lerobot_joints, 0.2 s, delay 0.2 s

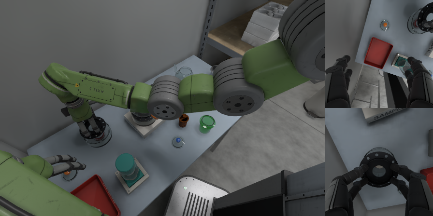R joints -13 32 22 47 136 125 10, 622 -71 106, 0 0 -100, -76 65 0, 50, tips 18 -31 146, 18 35 147, -18 36 147, -18 -35 147. L joints -5 -14 92 38 66 -155 154, 504 161 235, 0 0 -100, -13 -99 0, 126, tips 18 74 147, 18 -74 147, -18 -74 147, -18 74 147. Torso joints 785. Base. Camera 234 121 675, 21 -54 -81, -93 -38 1
{"right_j1.pos": -13.1, "right_j2.pos": 32.1, "right_j3.pos": 21.7, "right_j4.pos": 46.7, "right_j5.pos": 136.3, "right_j6.pos": 124.9, "right_j7.pos": 10.1, "right_grip.pos": 40, "right_thumb_x.pos": 18.5, "right_thumb_y.pos": -31.3, "right_thumb_z.pos": 146.4, "right_index_x.pos": 18.4, "right_index_y.pos": 34.6, "right_index_z.pos": 147.1, "right_middle_x.pos": -18.4, "right_middle_y.pos": 35.6, "right_middle_z.pos": 146.6, "right_ring_x.pos": -18.4, "right_ring_y.pos": -35.0, "right_ring_z.pos": 147.1, "left_j1.pos": -5.0, "left_j2.pos": -14.0, "left_j3.pos": 91.9, "left_j4.pos": 37.9, "left_j5.pos": 66.4, "left_j6.pos": -155.3, "left_j7.pos": 153.7, "left_grip.pos": 100, "left_thumb_x.pos": 18.4, "left_thumb_y.pos": 74.0, "left_thumb_z.pos": 146.6, "left_index_x.pos": 18.4, "left_index_y.pos": -74.1, "left_index_z.pos": 146.5, "left_middle_x.pos": -18.4, "left_middle_y.pos": -74.1, "left_middle_z.pos": 146.5, "left_ring_x.pos": -18.4, "left_ring_y.pos": 74.1, "left_ring_z.pos": 146.5, "t1.pos": 785.2, "forward.pos": 0.0, "left.pos": 0.0, "turn_left.pos": 0.0}

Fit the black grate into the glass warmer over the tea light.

{"right_j1.pos": -13.1, "right_j2.pos": 32.2, "right_j3.pos": 20.7, "right_j4.pos": 46.7, "right_j5.pos": 137.2, "right_j6.pos": 123.4, "right_j7.pos": 10.9, "right_grip.pos": 28, "right_thumb_x.pos": 18.3, "right_thumb_y.pos": -21.5, "right_thumb_z.pos": 144.2, "right_index_x.pos": 18.4, "right_index_y.pos": 15.8, "right_index_z.pos": 143.1, "right_middle_x.pos": -18.4, "right_middle_y.pos": 19.8, "right_middle_z.pos": 143.7, "right_ring_x.pos": -18.4, "right_ring_y.pos": -15.7, "right_ring_z.pos": 143.1, "left_j1.pos": -5.0, "left_j2.pos": -14.0, "left_j3.pos": 91.9, "left_j4.pos": 37.9, "left_j5.pos": 66.5, "left_j6.pos": -155.4, "left_j7.pos": 153.7, "left_grip.pos": 100, "left_thumb_x.pos": 18.4, "left_thumb_y.pos": 74.0, "left_thumb_z.pos": 146.6, "left_index_x.pos": 18.4, "left_index_y.pos": -74.1, "left_index_z.pos": 146.5, "left_middle_x.pos": -18.4, "left_middle_y.pos": -74.1, "left_middle_z.pos": 146.5, "left_ring_x.pos": -18.4, "left_ring_y.pos": 74.1, "left_ring_z.pos": 146.5, "t1.pos": 785.1, "forward.pos": 0.0, "left.pos": 0.0, "turn_left.pos": 0.0}
